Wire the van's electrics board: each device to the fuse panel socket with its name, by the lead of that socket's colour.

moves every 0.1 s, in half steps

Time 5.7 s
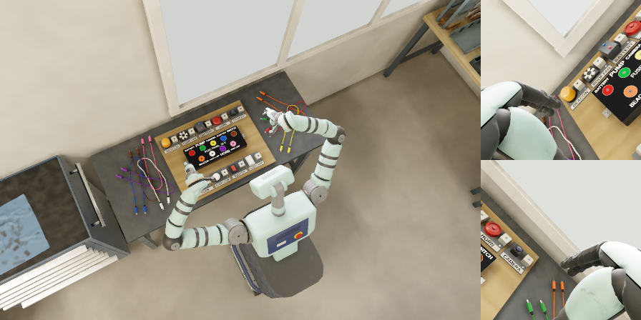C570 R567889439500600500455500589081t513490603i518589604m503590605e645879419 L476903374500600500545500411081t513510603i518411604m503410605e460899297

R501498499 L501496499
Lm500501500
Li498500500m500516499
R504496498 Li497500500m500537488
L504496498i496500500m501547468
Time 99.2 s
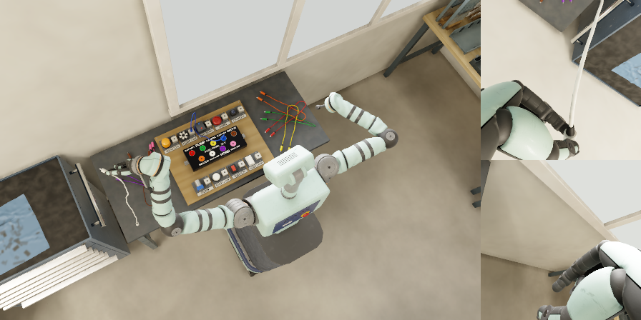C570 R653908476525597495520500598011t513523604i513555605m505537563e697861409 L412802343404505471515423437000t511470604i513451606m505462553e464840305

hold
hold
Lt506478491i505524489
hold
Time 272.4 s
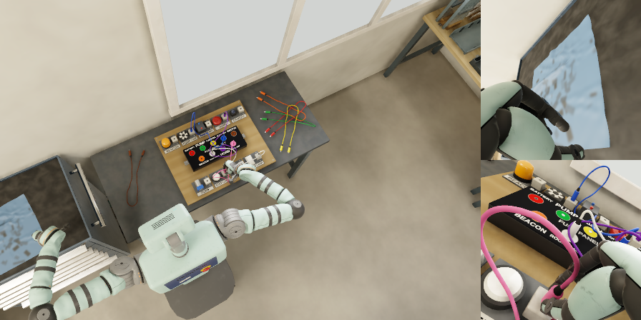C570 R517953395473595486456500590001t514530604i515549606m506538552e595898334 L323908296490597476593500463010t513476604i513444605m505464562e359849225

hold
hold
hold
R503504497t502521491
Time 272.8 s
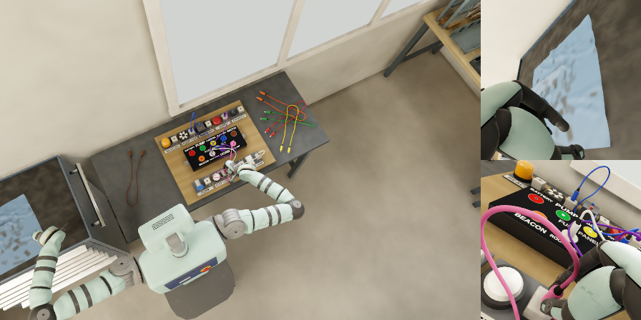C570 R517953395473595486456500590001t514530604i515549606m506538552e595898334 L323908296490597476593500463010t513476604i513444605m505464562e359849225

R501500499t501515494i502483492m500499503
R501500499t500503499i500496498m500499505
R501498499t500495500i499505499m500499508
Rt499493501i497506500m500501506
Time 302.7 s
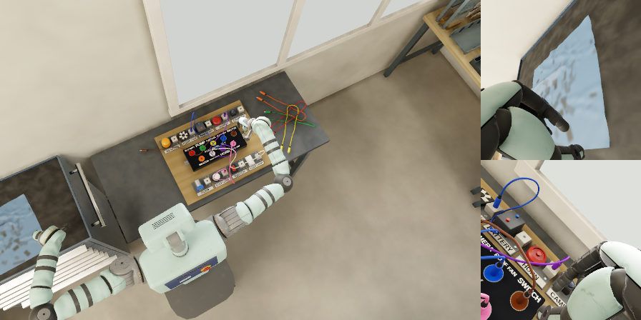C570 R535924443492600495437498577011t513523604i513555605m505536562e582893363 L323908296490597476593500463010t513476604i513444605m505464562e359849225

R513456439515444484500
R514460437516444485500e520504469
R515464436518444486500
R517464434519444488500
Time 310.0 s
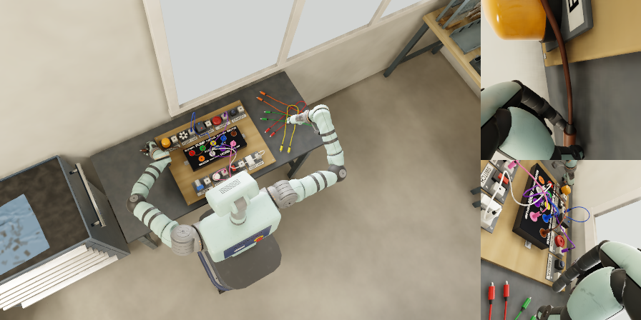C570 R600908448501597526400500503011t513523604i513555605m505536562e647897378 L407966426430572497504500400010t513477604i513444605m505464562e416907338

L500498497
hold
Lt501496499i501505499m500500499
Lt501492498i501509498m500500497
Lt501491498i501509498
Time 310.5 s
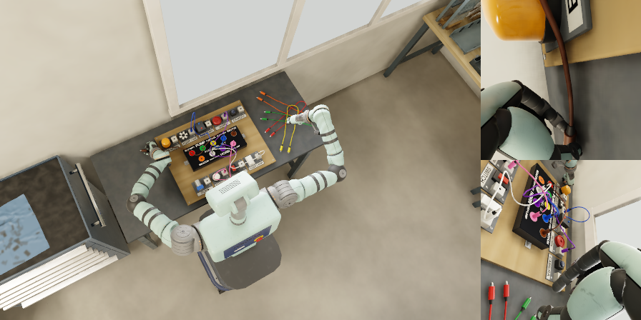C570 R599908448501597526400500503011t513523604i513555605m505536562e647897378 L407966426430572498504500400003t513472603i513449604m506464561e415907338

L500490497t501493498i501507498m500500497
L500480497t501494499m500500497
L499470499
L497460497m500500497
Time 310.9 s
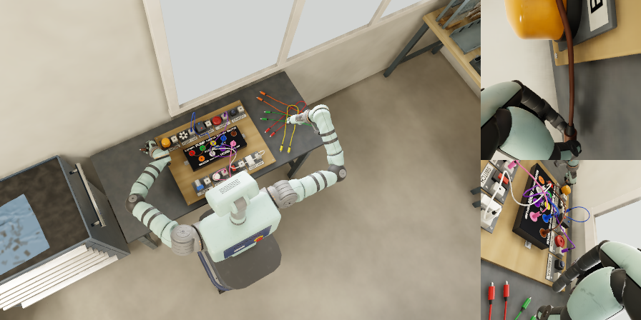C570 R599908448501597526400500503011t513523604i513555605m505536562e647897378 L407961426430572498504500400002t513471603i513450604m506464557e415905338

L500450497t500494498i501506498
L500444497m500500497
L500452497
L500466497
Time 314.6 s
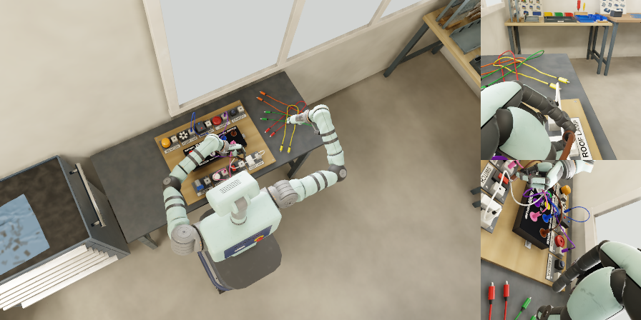C570 R599908448501597526400500503011t513523604i513555605m505536562e647897378 L538939408547570446425499434000t504465601i519453605m506462552e452912361

hold
L500498497
hold
L498492496t510487495i498516492
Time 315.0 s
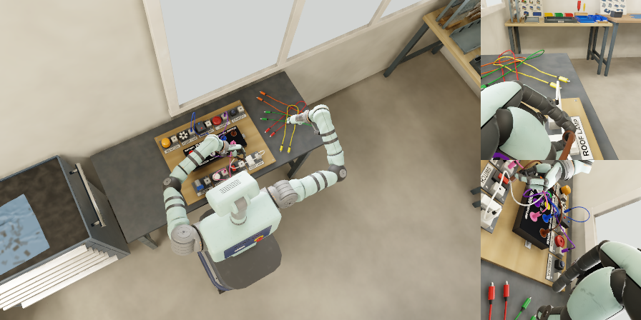C570 R599908448501597526400500503011t513523604i513555605m505536562e647897378 L538940408547570446425499434000t504465601i519453605m506462552e452913361

L494474495t509492497i497512494m500501502
L484456494t509503501i497502498m500501505
L455448481503498503500t509509503i498493501m500502507
L425448467504496504500t508507502i498492501m500501505
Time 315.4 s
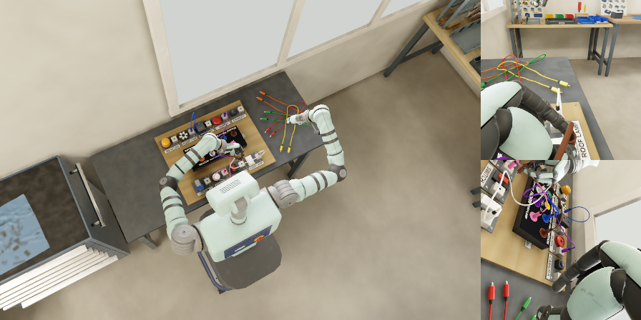C570 R600908448500597526400500503011t513523604i513555605m505536562e647897378 L533933407547571447426499433003t509473603i514450604m506463557e446909360

L403458458509492508500t505506501i498493501
L396470454512486514500t502503500i499497500m500500502
L394476453513484515500t500501500
L394480453515484516500m499500502
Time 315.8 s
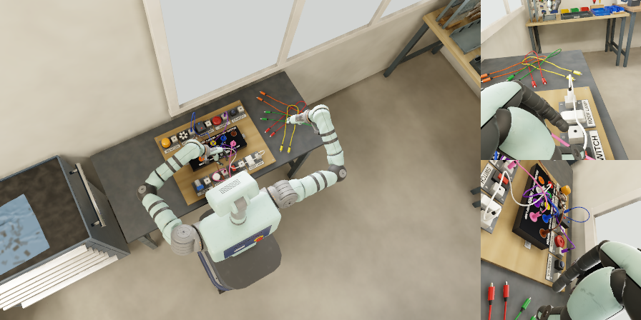C570 R599908448501597526400500503011t513523604i513555605m505536562e647897378 L511926398545579459433500426011t514477604i512444605m506464560e424904349

L394482453514484518500
L394482453511484518500m500499502
L393480454511484518500
L393482454512484519500
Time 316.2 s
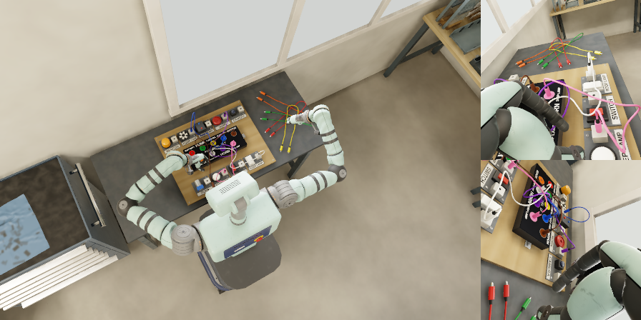C570 R599908448500597526400500503011t513523604i513555605m505536562e647897378 L488922389539588473443500418011t513477604i512444605m505463562e407896330

L394482453512484519500i500501500
L396482454511484521500
L396482454508484521500
L396482454508484521500
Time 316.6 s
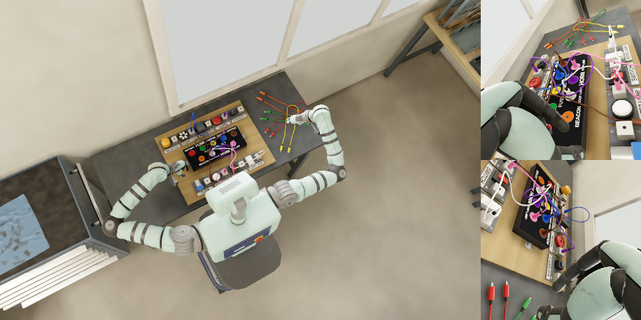C570 R599908447500597526400500503011t513523604i513555605m505536562e647897378 L464919380528595486455500411011t513477604i513444605m506463563e398886307

L393482454508484521500
L393484454508482521500
L396484454507482522500
L396482454507484522500
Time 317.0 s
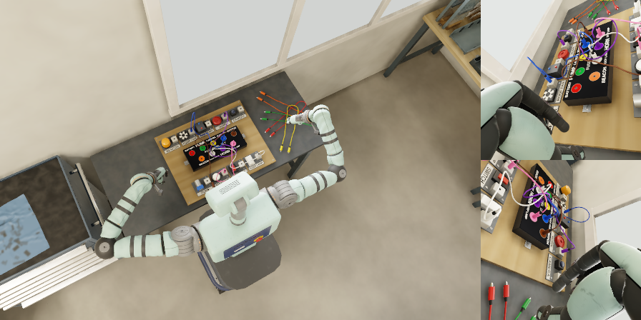C570 R599908447501597526400500503011t513523604i513555605m505536562e647897378 L441916371514599495467500406011t513477604i513445605m506463563e398874284

L396482457507484522500
L397484455505482524500
L397484455504482522500
L399482457504482522500
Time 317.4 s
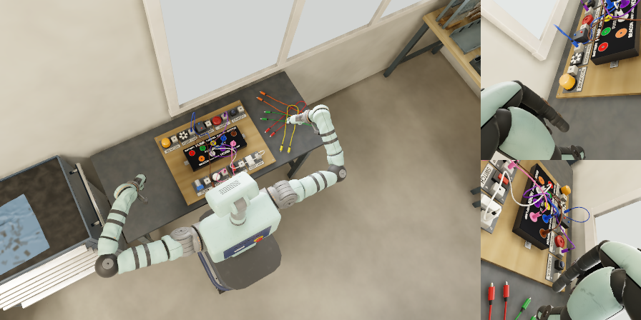C570 R599908447501597526400500503011t513523604i513555605m505536562e647897378 L417913362497600501480500402011t513477604i513445605m506463563e406859268

L397484458503482524500
L399484457501482523500
L405484459502484521500
L416486464501486520500
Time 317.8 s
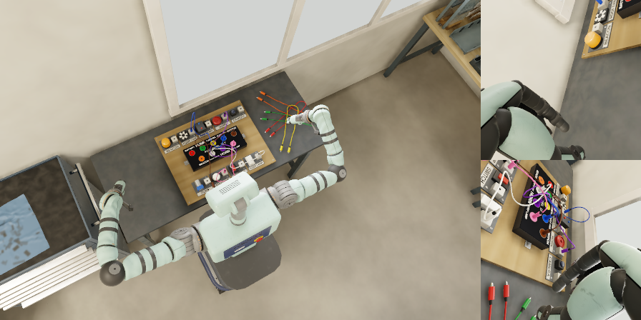C570 R599908447501597526400500503011t513523604i513555605m505536562e647897378 L394909354481598502493500400011t513477604i513445605m506463563e414848261

L436490472499490513500
L458492481499494507500
L480494490
L494496495500500503500
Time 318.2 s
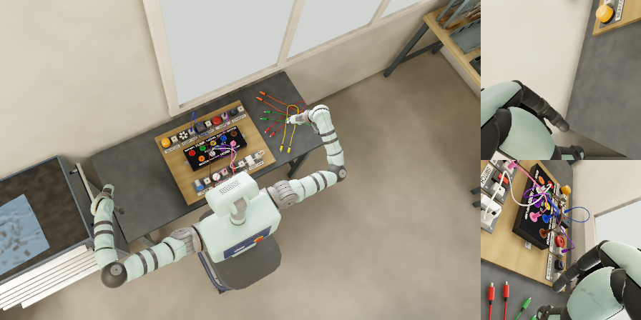C570 R599908447501597526400500503011t513523604i513555605m505536562e647897379 L384908350474597500498500400011t513477604i513445605m506463563e415846260

L500498497
hold
hold
hold
L503498500
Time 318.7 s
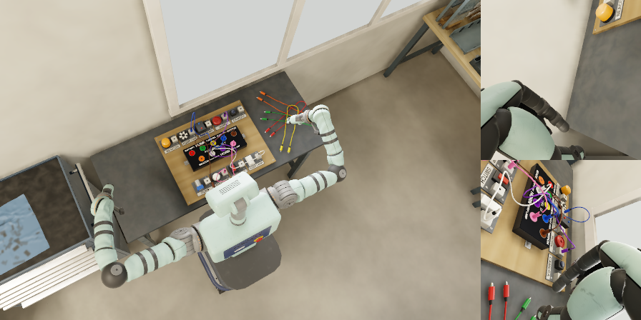C570 R599908447501597526400500503011t513523604i513555605m505536562e647897378 L383908350474596501497500400011t513477604i513445605m506463563e416846260

hold
hold
hold
L520502505500506500500
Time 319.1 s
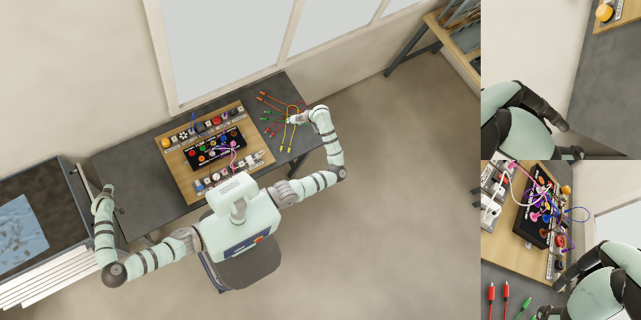C570 R599908447501597526400500503011t513523604i513555605m505536562e647897378 L384908350474596501497500400011t513477604i513445605m506463563e415846260

L542506514500512500500
L566510525500524500500
L587512535500534497500
L597514536500538497500
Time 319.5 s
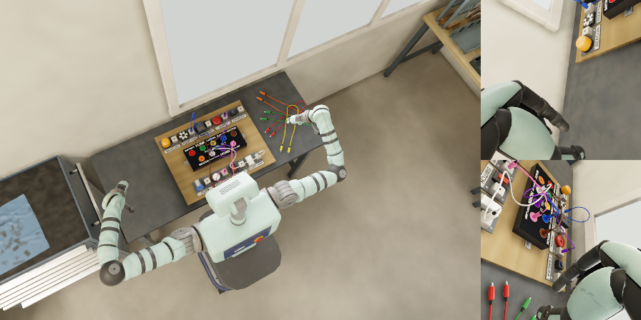C570 R599908447501597526400500503011t513523604i513555605m505536562e647897378 L400911357475597505477499403011t513477604i513445605m506463563e413849262

L598516538500538497500
L600518539501538496500
L601516540500536494500
L601516540498532496500
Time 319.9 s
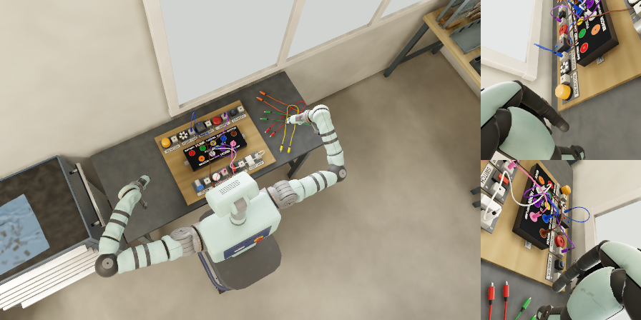C570 R599908447501597526400500503011t513523604i513555605m505536562e647897379 L423915366480597511451500413011t513477604i513445605m506463563e404862269

L600516539498530496500e461574576
L600516539498528496500
L601516540497528494500
L601514540497526494500
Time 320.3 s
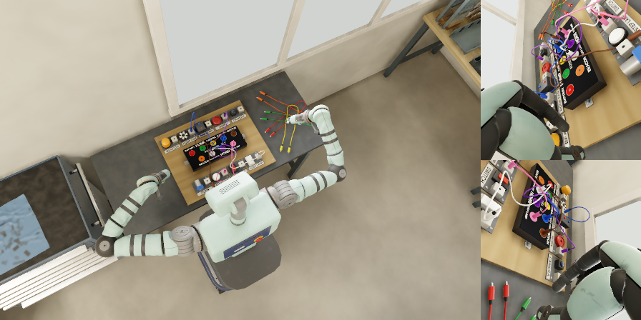C570 R599908448501597526400500503011t513523604i513555605m505536562e647897378 L446920375485598513433499426011t513477604i513445605m506463563e397878289

L600514539497522494500
L600516539495520493500
L600516539495520493500
L600516539495518493500
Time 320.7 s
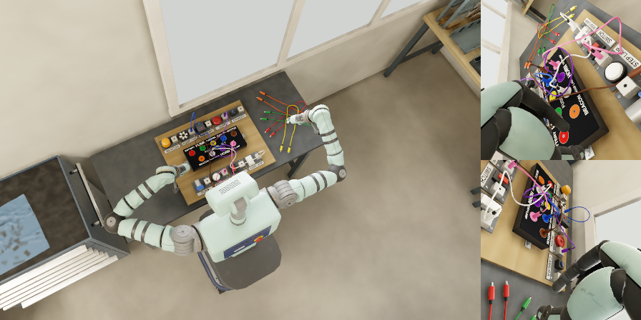C570 R599908448501597526400500503011t513523604i513555605m505536562e647897378 L468924384491599510422499437011t513477604i513445605m506463563e399888314

L600516539495514493500
L597520539495512493500
L595530538493512493500
L585548534493510493500
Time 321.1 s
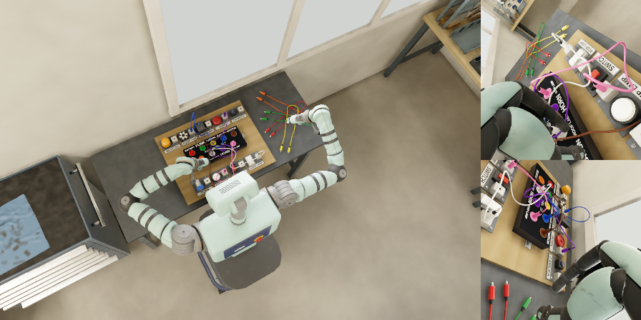C570 R600908448501597526400500503011t513523604i513555605m505536562e647897378 L490930393495600505416499445011t513477604i513445605m506463563e410895336

L571564529494506492500
L545576519494504492500
L522578509494502495500e530566500
L507562501
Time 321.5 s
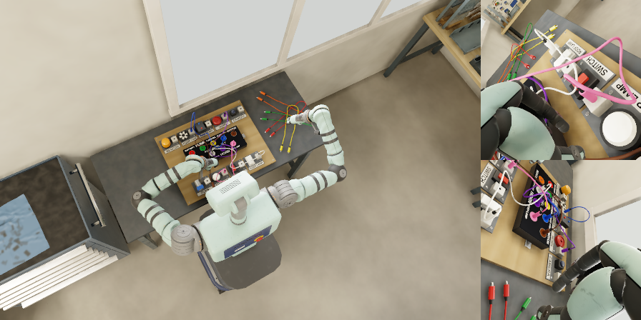C570 R599908448501597526400500503011t513523604i513555605m505536562e647897378 L500947397500600499415499448011t513477604i513445605m506463563e420907343

L499542499
L497520497501500499500
hold
L499498499
hold
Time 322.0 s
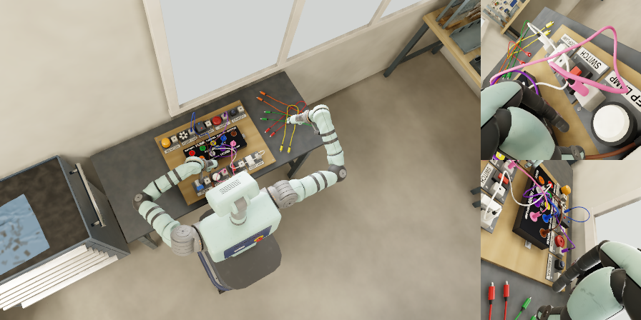C570 R599908448501597526400500503011t513523604i513555605m505536562e647897378 L499951397500600500415500448011t513477604i513445605m506463563e421912342

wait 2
L498496496
L496496496
hold
L500498497
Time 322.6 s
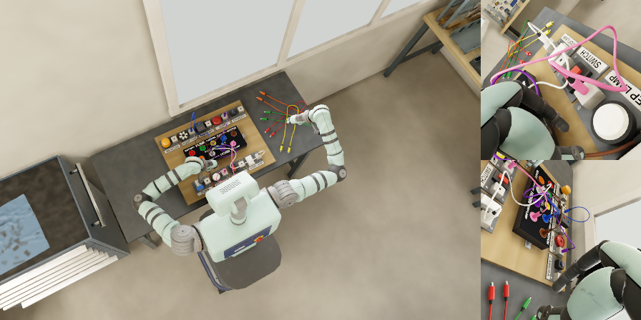C570 R599908448501597526400500503011t513523604i513555605m505536562e647897378 L499951397500600500415500448011t513477604i513445605m506463563e421912341

hold
hold
L496508499
L491522498
L491534498
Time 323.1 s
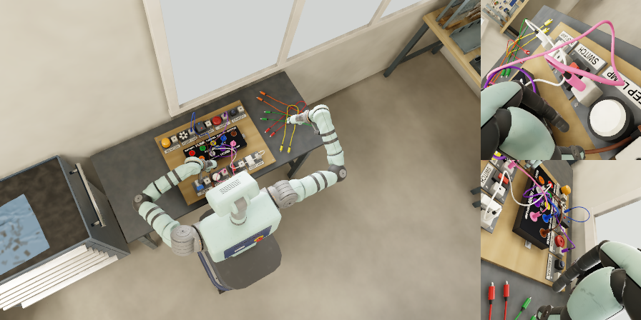C570 R599908448501597526400500503011t513523604i513555605m505536562e647897378 L498954397500600500415500448011t513477604i513445605m506463563e421913340

L493538499500502500500
L496532499
L499520499
L500510497
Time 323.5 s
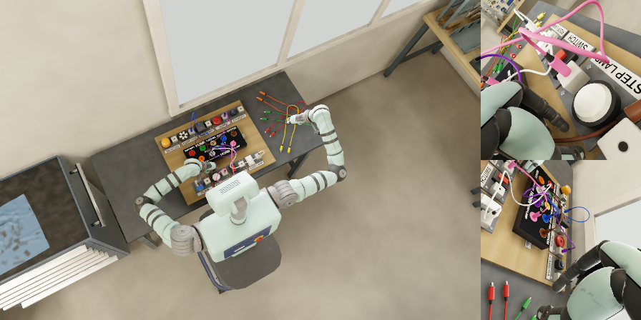C570 R599908448501597526400500503011t513523604i513555605m505536562e647897378 L497961397500600500414500448011t513477604i513445605m506463563e422917338

L498504496
hold
L499500499
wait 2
Lt499498500i500502500
Lt499496500i500504500
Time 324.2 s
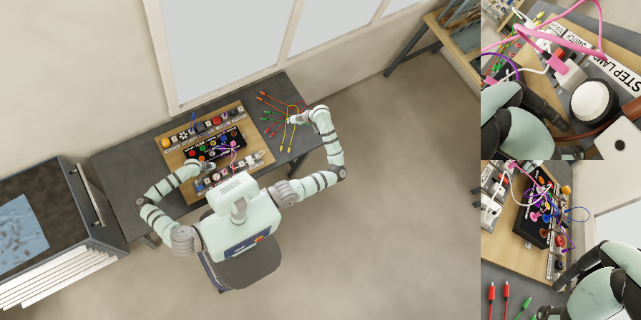C570 R599908447501597526400500503011t513523604i513555605m505536562e647897378 L497962397500600500414500448011t513477604i513445605m506463563e422918338

hold
Lt500496500i501505500
Lt500496500i500505500
Lt500496500i501506500
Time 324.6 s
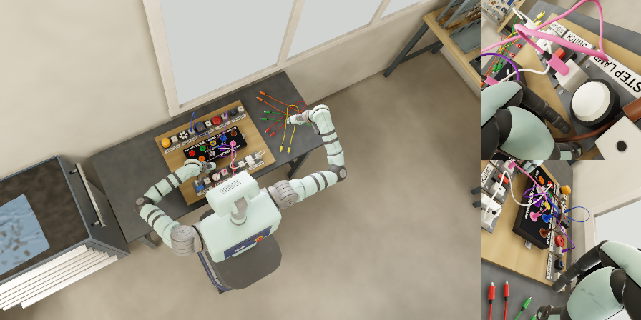C570 R600908448501597526400500503011t513523604i513555605m505536562e647897378 L498962397501600500414500448005t513473604i513447606m506463563e422918338

Lt500496500i501507500
Lt500496500i501508499
Lt500496500i501509499
Lt500496500i501509498
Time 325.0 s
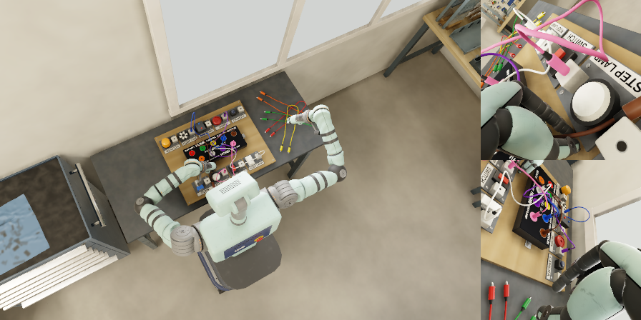C570 R600908448501597526400500503011t513523604i513555605m505536562e647897378 L498962397501600500414501448000t513468604i513452606m506463563e422918338

Lt500496500i501508498
Lt500496500i501507498
Lt500495500
Lt500495500
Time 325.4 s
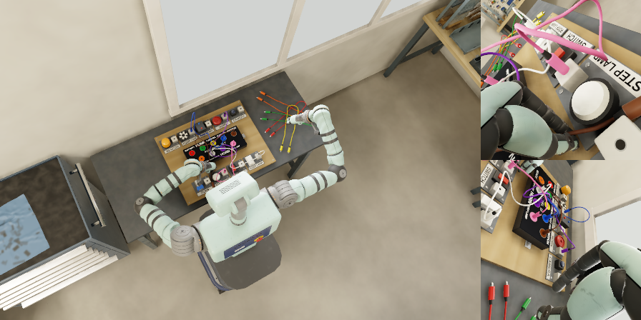C570 R599908447501597526400500503011t513523604i513555605m505536562e647897378 L497962397500600500414500448000t513465605i514457605m506463563e422918338

L500500497t500494499i500502499
L500496497t500493498i501507498m500500499
L500488497t501488496i502512496m500500497
L500476497t501485495i502514494
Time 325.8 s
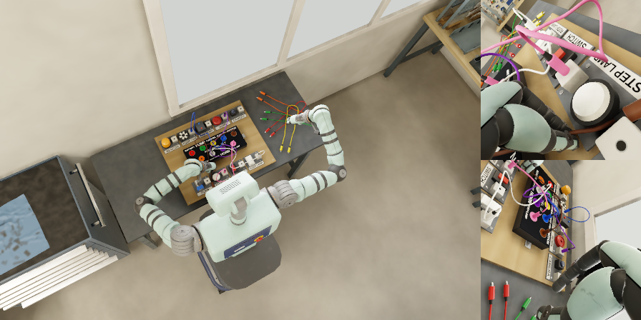C570 R599908448501597526400500503011t513523604i513555605m505536562e647897378 L497961397500600500414500448000t513465606i514457605m506463562e422917338

L500466497m500500497
L500456497t501484495i501514494m500500497
L499448499t501483494
L499442499m500500497
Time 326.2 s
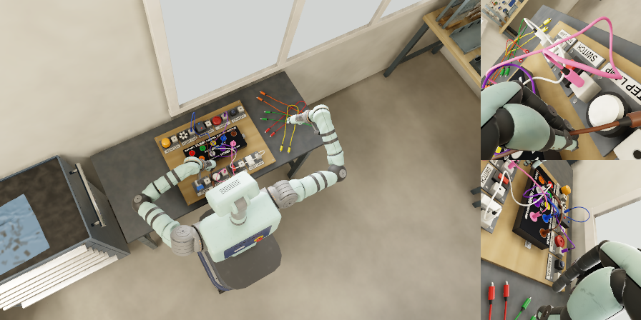C570 R599908448501597526400500503011t513523604i513555605m505536562e647897378 L497952397500600500414500448000t511465606i517460605m506463558e420912340

L500438497
L500436497i501513494m500500497
L500436497
L500436497m500500498
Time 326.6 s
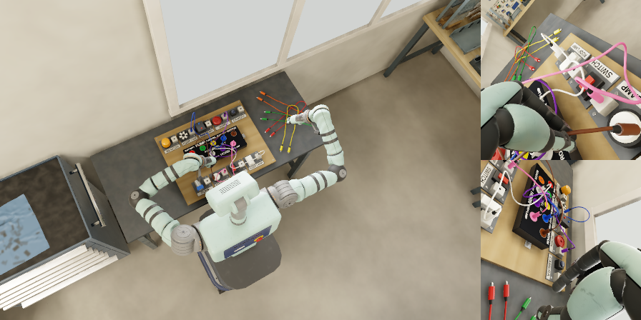C570 R599908448501597526400500503011t513523604i513555605m505536562e647897378 L497939397500600500414500448000t509464605i515459605m506463555e418902343

L498440496m500500498
L499452499e498474509
L499468499e500488506
L500482497
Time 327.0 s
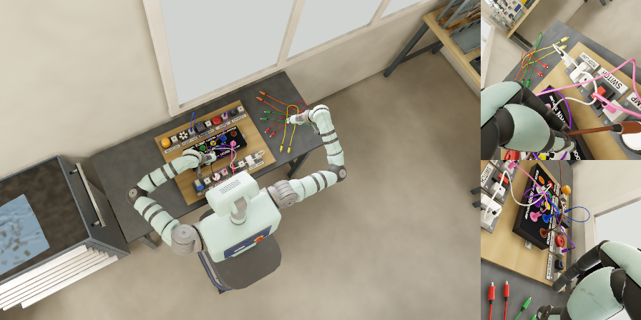C570 R599908448501597526400500503011t513523604i513555605m505536562e647897378 L497929397500600500414500448000t509464605i514459605m506462553e417896345

hold
hold
hold
hold
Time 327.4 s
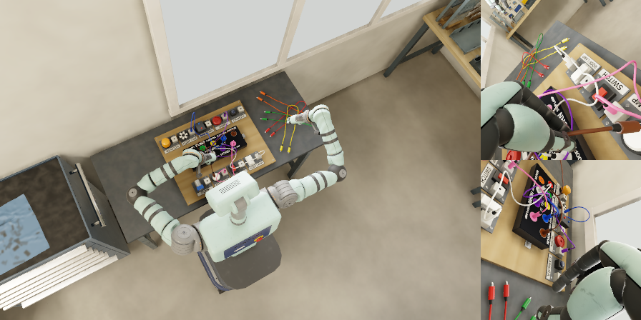C570 R599908448501597526400500503011t513523604i513555605m505536562e647897378 L497928397500600500414500448000t509464605i514459605m506463553e417896345

hold
hold
hold
hold
